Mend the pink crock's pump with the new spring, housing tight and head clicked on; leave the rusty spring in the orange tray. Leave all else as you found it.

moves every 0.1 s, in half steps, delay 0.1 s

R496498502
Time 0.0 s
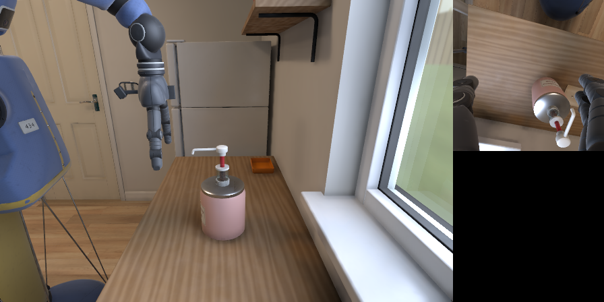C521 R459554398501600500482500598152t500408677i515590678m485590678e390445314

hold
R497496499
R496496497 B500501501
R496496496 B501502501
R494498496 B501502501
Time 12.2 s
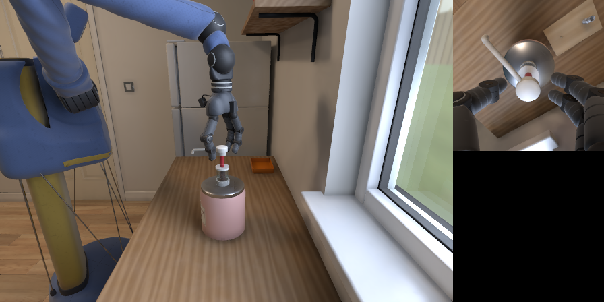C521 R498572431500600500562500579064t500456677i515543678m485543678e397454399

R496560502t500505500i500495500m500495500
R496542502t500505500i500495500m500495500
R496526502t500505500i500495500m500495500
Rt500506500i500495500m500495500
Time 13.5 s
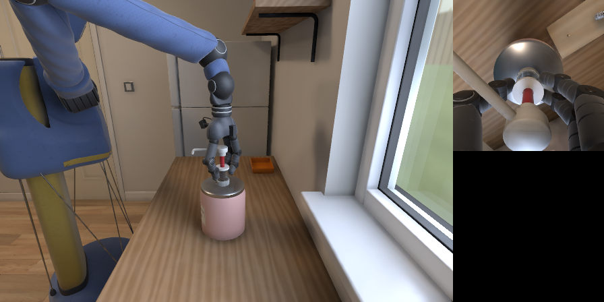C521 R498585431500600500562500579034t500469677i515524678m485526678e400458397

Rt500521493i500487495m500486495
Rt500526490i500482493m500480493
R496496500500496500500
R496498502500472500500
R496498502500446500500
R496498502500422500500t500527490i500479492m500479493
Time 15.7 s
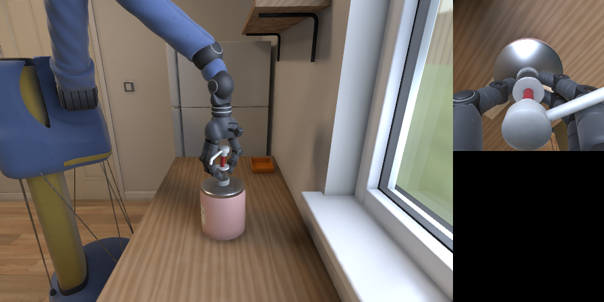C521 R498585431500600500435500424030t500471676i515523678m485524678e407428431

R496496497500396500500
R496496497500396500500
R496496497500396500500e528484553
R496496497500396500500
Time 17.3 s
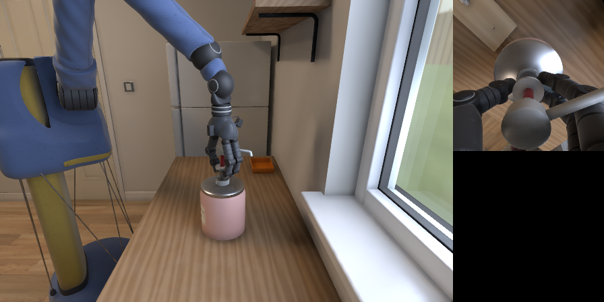C521 R498584431500600500564500424034t500468677i515525678m485525678e408425437

R496494500500554500500t500497500i500503500m500504500e485542429
R497496499500574500500t500492500i500510500m500509500e484554417
R497498499500584500500t500495500i500511500m500508500
R499496503498588501500t500498500i500507500m500506500
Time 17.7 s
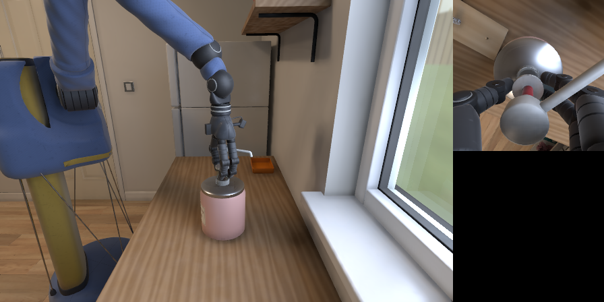C521 R497584430500600500528500404047t500463677i515532678m485532678e404433422

R497496504498596501500
R498496505498600501500
R496498502498602501500i500499500
R497498499499602498500
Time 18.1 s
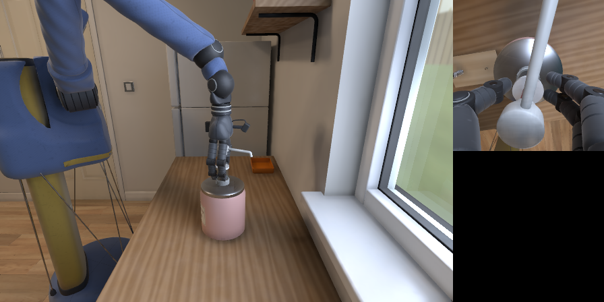C521 R498584431500600500459500409051t500462677i515537678m485536678e402440414

R497496499499602498500
R498496501500602500500
R499496503498602501500
R497498504498602501500
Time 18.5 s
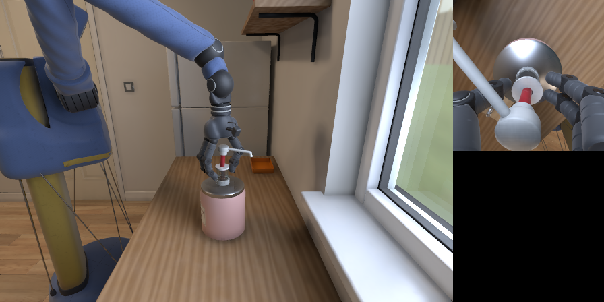C521 R498584430500600500408500461051t500462677i515536678m485536678e400447406

R497496504498602501500
R496498502500600500500
R497498499500598500500e505526482
R497498499498594501500
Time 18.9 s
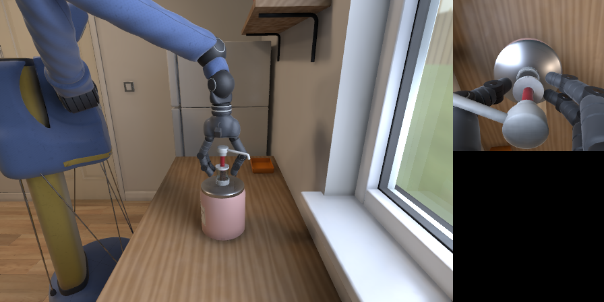C521 R498584431500600501406500534051t500462677i515536678m485536678e400454400

R496496502498592501500
R497496504499594498500e505534478
R498496501499600498500
R496496502498602501500
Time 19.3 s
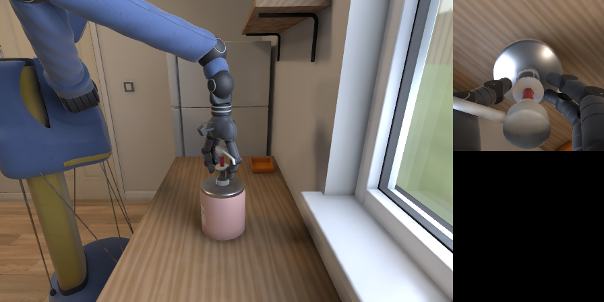C521 R498584431501600500450500586051t500462677i515536678m485536678e399459396

R497498504500602500500
R498498501500602500500
R497498499500602500500
R496496500498602501500
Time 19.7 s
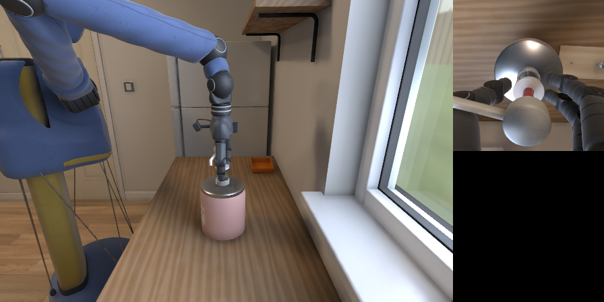C521 R498584431500600500522500597051t500462677i515536678m485536678e399467391

R496496502498602501500
R496498502498600501500
R498496501500600500500e505528488
R498496501500598500500
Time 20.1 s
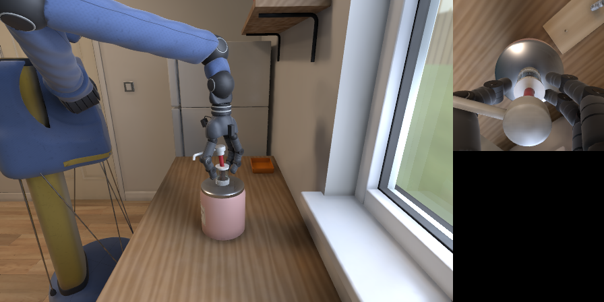C521 R498584431500600500582500557051t500462677i515536678m485536678e400473388

R496496502499596498500
R497496504497592499500
R496498502498586501500e508492507
R498498501500578500500e503448528
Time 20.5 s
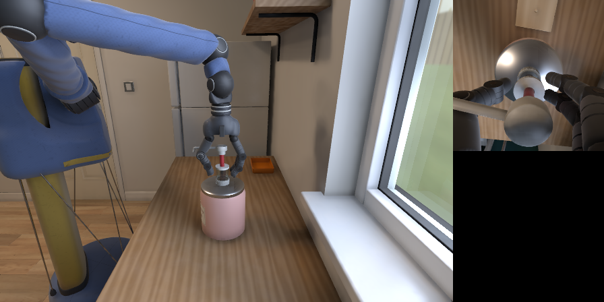C521 R498584431500600500600500491051t500462677i515536678m485536678e400476388

R498496501500562500500e501436533
R496494502499532498500
hold
R497498499502500499500
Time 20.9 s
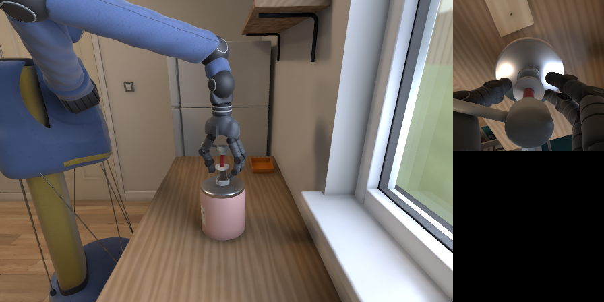C521 R498584431500600499590500457051t500462677i515536678m485536678e400467392

hold
hold
hold
hold
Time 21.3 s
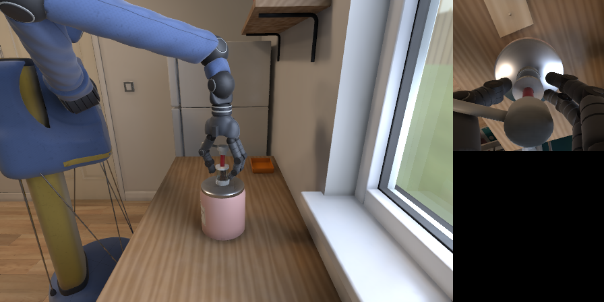C521 R498584431500600500590500457051t500462677i515536678m485536678e400467392

R496496502
R496496502
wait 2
Rt500507500i500493500m500493500
R496498502t500512500i500487500m500488500
Rt500512500i500487500m500488500
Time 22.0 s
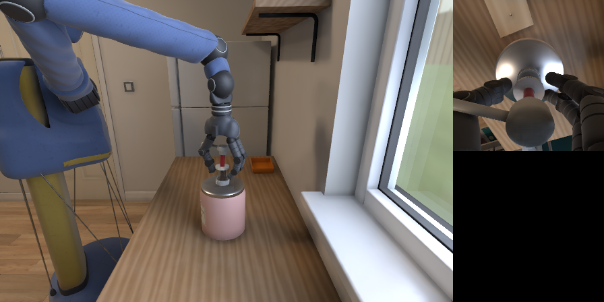C521 R498584431500600500590500457044t500466677i515533678m485532678e400467392

R498498501500496500500t500503499i500497499m500497499
R498498501500474500500t500511496i500493497m500492497
R498500501500446500500t500522491i500485494m500485494e506484513
R498498501500420500500t500528489i500480493m500480493
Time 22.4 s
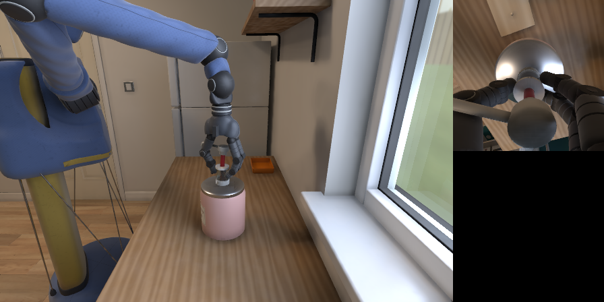C521 R498584431500600500595500469033t500471676i515526678m485526678e400465393

R497496499500404500500t500527489
R498496501502398499500t500528489i500480493m500479493
R498496501502398499500e504470522
R498496501502398499500
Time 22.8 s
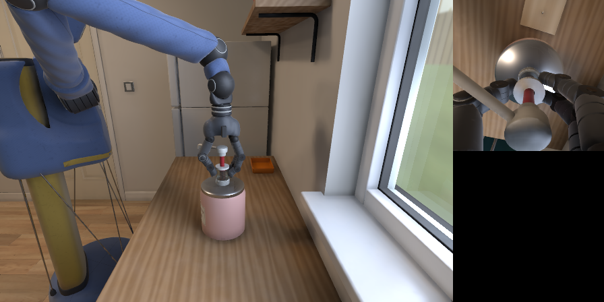C521 R498584431500600500593500537031t500472676i515525677m485526677e400458397

R498496501500398500500
R498496501500398500500
R496496502502398499500e510468529
R496496502502398499500
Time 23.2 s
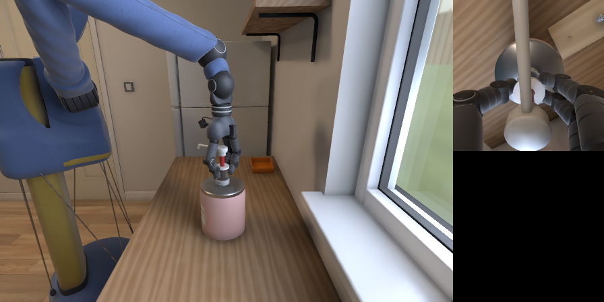C521 R498584431500600500544500590031t500472676i515525677m485526677e401451403

R496496502500396500500
R496496502500396500500
R496496502502398499500e511470532
R496496502502398499500
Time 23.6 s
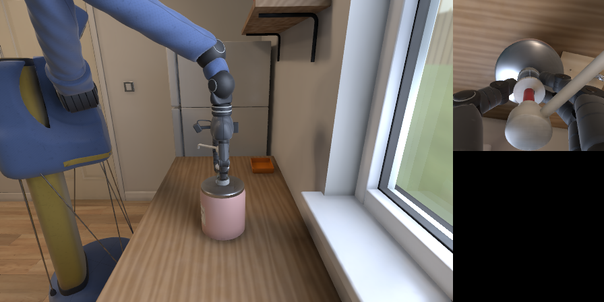C521 R498584431500600499470500595031t500472676i515525677m485526677e402443411

R495496503500398500500
R495496503500398500500
R495496503503396501500e515474539
R494496501503398501500
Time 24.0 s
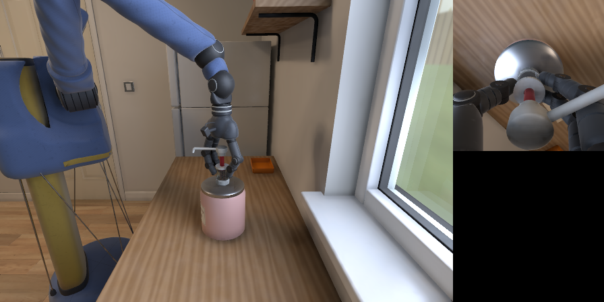C521 R498584431500600499413501550031t500472676i515525677m485525677e403436419

R494496501500396500500
R494496501500396500500
R494496501500392500500
R494496501501394502500e526478548
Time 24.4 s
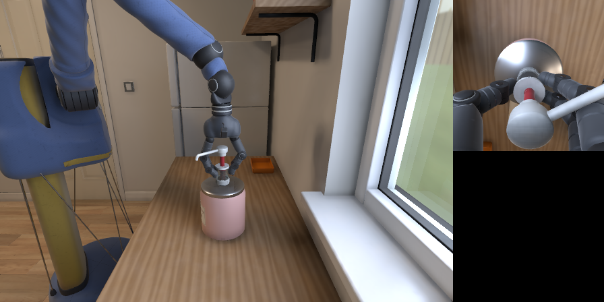C521 R498584431500600500403500476031t500472676i515525677m485526677e406429428

R493496499501392502500
R495496498500392500500
R495496498500394500500e527482551
R495496498500394500500
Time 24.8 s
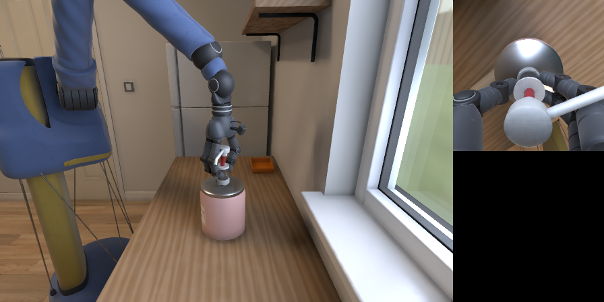C521 R498584431500600500449500414031t500472676i515525677m485525677e409424440

R495496498500394500500
R494494496500396500500e525494537
R496496496500400500500e517502516
R496496497500410500500e505512482
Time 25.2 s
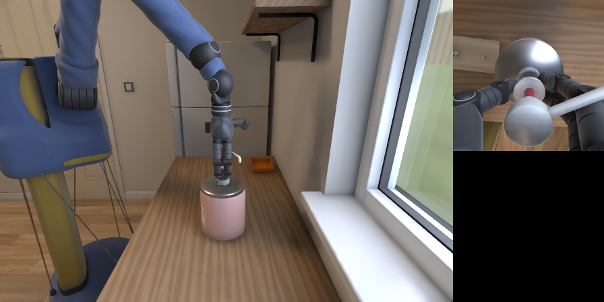C521 R498584431500600500522500403031t500472676i515525677m485525677e412421448

R496496497500424500500e492522453
R496496497500450500500e494522452
R496496497
R497496499498496501500
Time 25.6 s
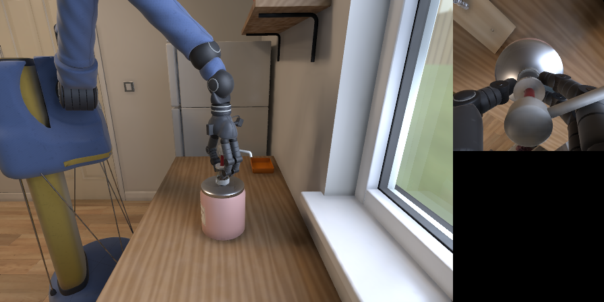C521 R498584431500600500564500423031t500472676i515525677m485525677e410423441

hold
hold
R496494497t500525490i500482494m500482494e502514481
Rt500512497i500492498m500492498e498516474
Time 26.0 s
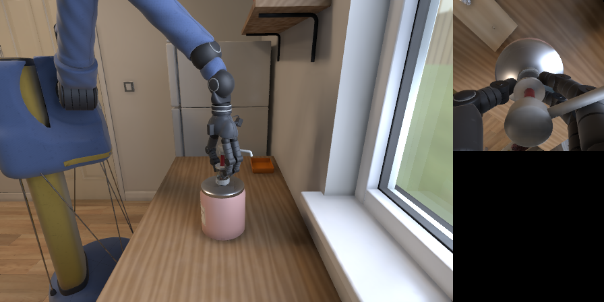C521 R498584431500600500565500424031t500472676i515525677m485525677e410423441

R496494497t500499500i500501500m500501500
R496494497500506500500t500499500i500502500m500502500e503512483
R497494499500528500500t500498500i500503500m500503500e489534441
R497494499500556500500t500498500i500504500m500504500e480548414
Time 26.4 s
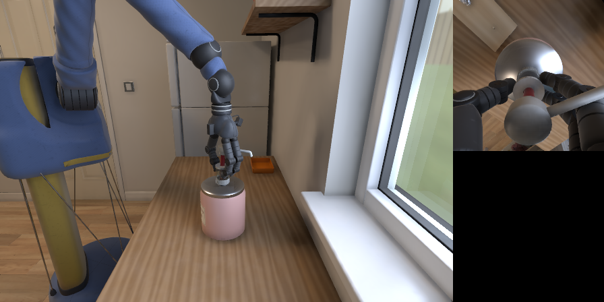C521 R498583431500600500562500421036t500469676i515527678m485527678e407426434

R497496499499582498500t500494500i500508500m500508500
R496498502498598501500t500493499
R498496505498604501500t500493499
R498496505498604501500t500498500
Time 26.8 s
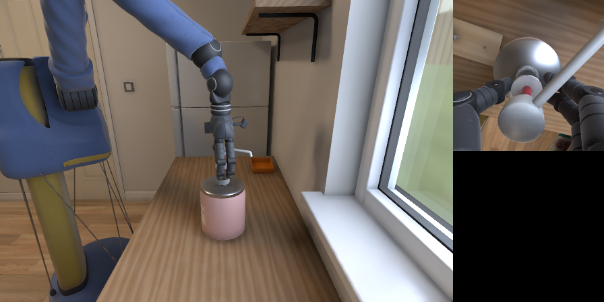C521 R497583431500600500505500400049t500462676i515534678m485534678e403434421

R496496502500602500500t500501500i500501500
R496498500500602500500
R497498499497602499500t500501500
R498496501498602501500
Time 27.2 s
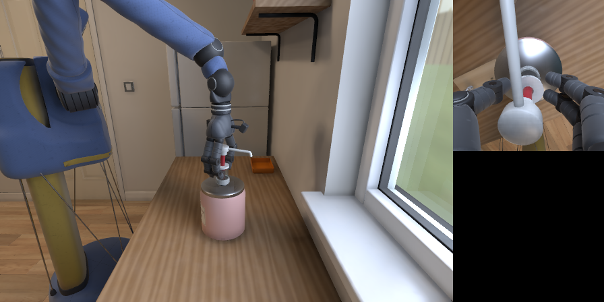C521 R497583431500600500435500424051t500462676i515535678m485535678e401441412

R499496503500602500500
R499496503500602500500
R496498502498602501500m500501500
R496498502498602501500
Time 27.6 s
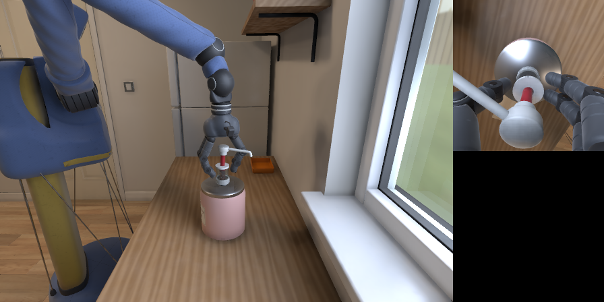C521 R498583431500600501401500488051t500462676i515536678m485535678e400449405

R496498502498602501500
R498496501498598501500
R498496501497594499500e508520489
R496498502499592498500
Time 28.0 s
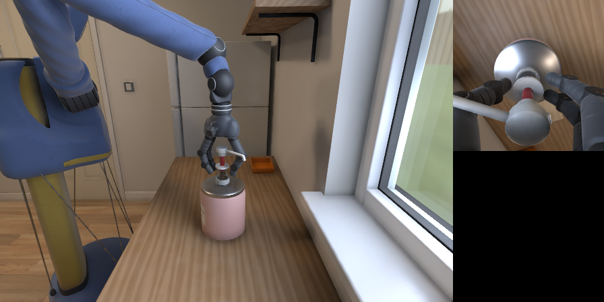C521 R498583431500600500418500557051t500462676i515536678m485536678e400455400

R495496503500596500500e505526484
R496498502500600500500
R498496501498602501500
R498498501500602500500
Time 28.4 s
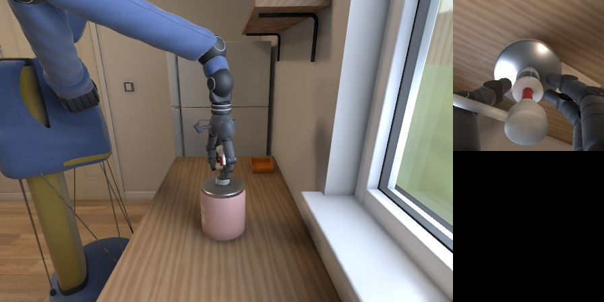C521 R498583431500600500476500597051t500462676i515536678m485536678e399461395

R498496501500602500500
R496498502498602501500
R496498502498602501500
R498496501499602498500
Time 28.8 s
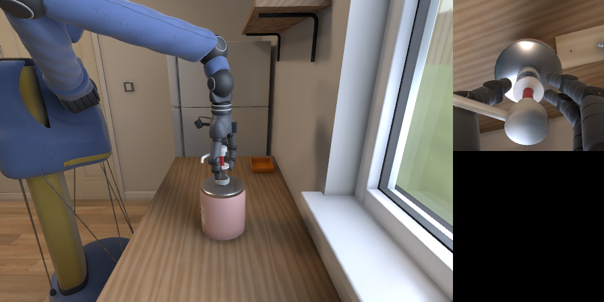C521 R498583431500600500548500588051t500462676i515536678m485536678e400468391

R498496501499602498500
R496496502498600501500e508528489
R497498504500598500500
R498496501500596500500
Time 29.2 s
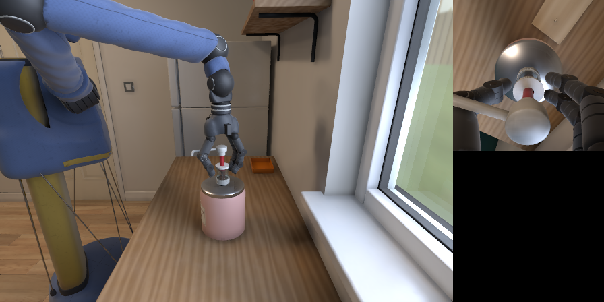C521 R498583431500600500595500532051t500462676i515536678m485536678e400474388

R498496501500596500500e508520494
R496498500498586501500e505482511
R496498502500570500500e503448528
R496494502500540500500
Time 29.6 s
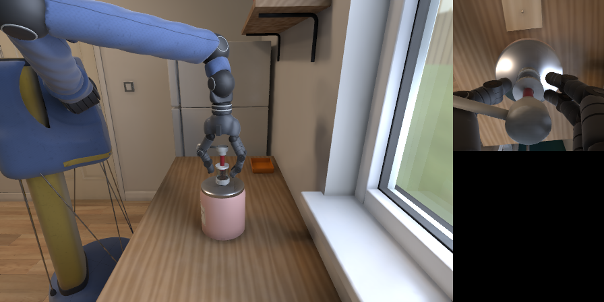C521 R498583431500600500595500468051t500462676i515536678m485536678e400470390

R496494502499514498500e502486508
hold
hold
hold
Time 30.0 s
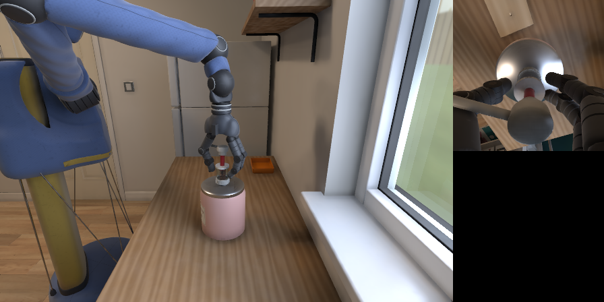C521 R498583431500600499590500457051t500462676i515536678m485536678e400468391

hold
Rt500507500i500492500m500492500
R498498501t500511500i500489500m500489500
Rt500511500i500489500m500489500
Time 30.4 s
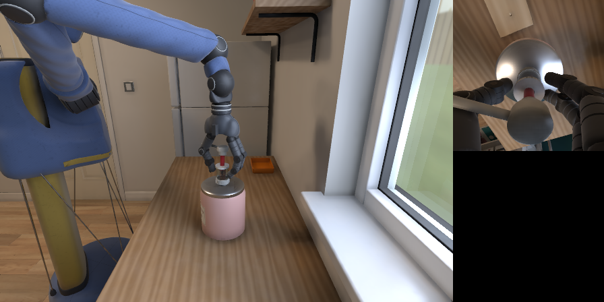C521 R498583431500600500590500457040t500468676i515530678m485530678e400468391

R498498501500496500500t500500501i500500501m500500501
R496498502500472500500t500506498i500497499m500497499
R496500502500446500500t500517494i500488496m500488496
R497498499500422500500t500527488i500480492m500480492
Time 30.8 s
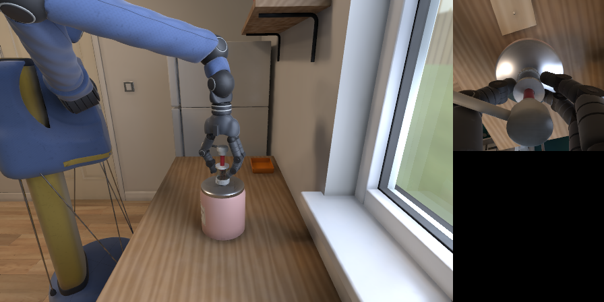C521 R498584431500600500597500476033t500471676i515526678m485527678e400467392

R497496499502406499500t500526489m500481493e504474518
R497496499502398499500t500528489i500480493m500479493
R497494499500398500500
R498494501500396500500
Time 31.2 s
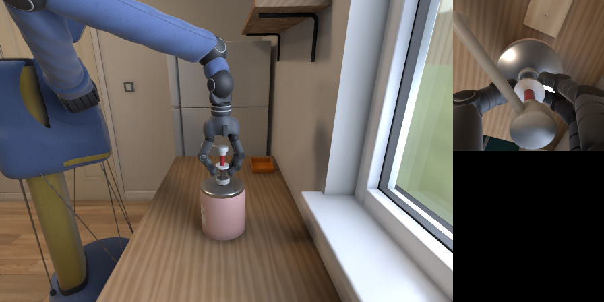C521 R497584431500600500589500545030t500472675i515525677m485526677e400460396

R498494501500396500500e506468526
R498494501502398499500
R498494501502398499500
R498496501500398500500e511468530
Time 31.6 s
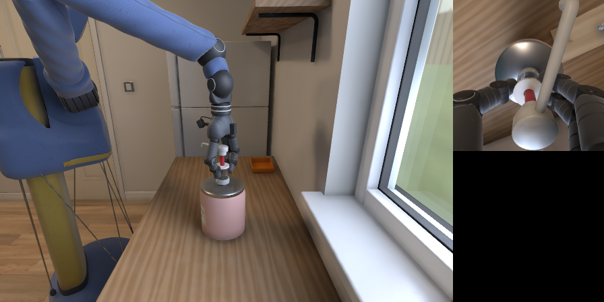C521 R497584431500600500535500594030t500472675i515524677m485526677e400453401

R498496501500398500500
R499494503500398500500
R499494503502398499500e511468532
R496494502502396499500
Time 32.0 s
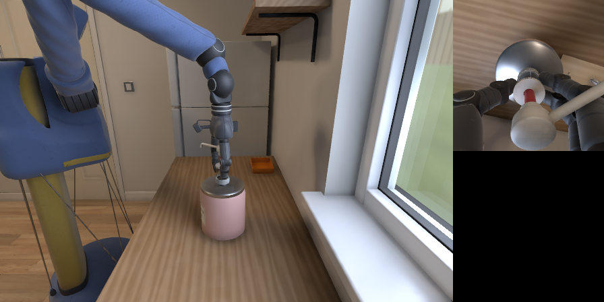C521 R498584431500600500461500592030t500472675i515524677m485526677e401445409

R496494502500398500500
R497494504500398500500
R496496504500398500500
R495494503502398499500e515472539
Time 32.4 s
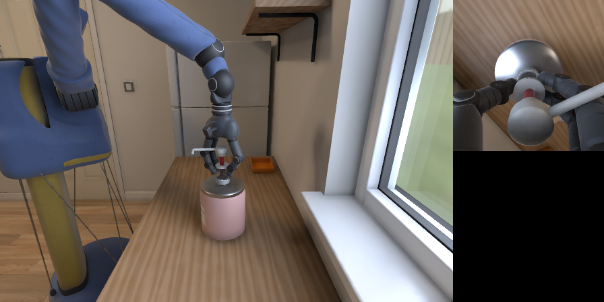C521 R498583431500600499409500541030t500472675i515524677m485526677e402437417

R495494503503398501500
R495492503500398500500
R495492503500396500500
R494490501500394500500
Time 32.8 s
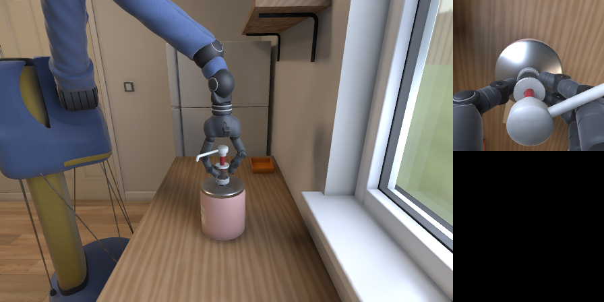C521 R498583431500600499405500468030t500472675i515525677m485526677e405430426

R494488501503394501500
R494488501500394500500e520476550
R494486501500392500500e523476556
R493486499500392500500e525478555
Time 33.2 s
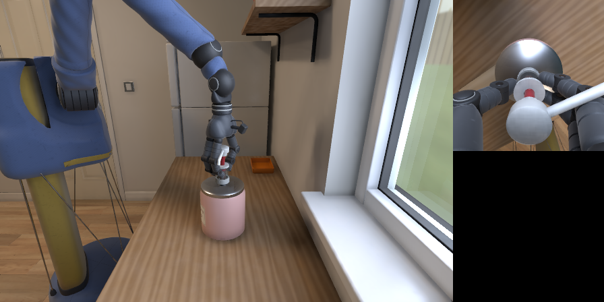C521 R498583431500600500456500410030t500472676i515525677m485526677e408424437

R495486498500394500500e525482550
R495486498500396500500
R495486498500400500500e518496527
R496488497500410500500e504508489
